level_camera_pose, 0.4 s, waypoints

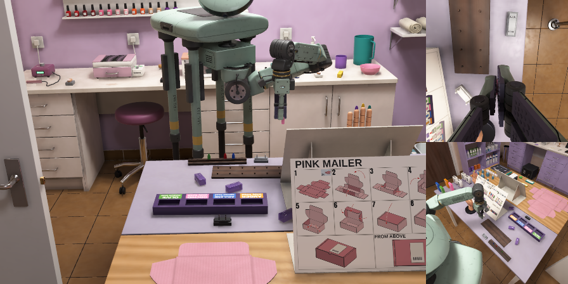R 228 625 1768, -1 100 0, 3 0 100, 1. Base. Camera 830, -1 38 93, 100 4 0
R557656692499600500503500600001 B500500500

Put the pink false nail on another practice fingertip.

R592643684500600500503500600000
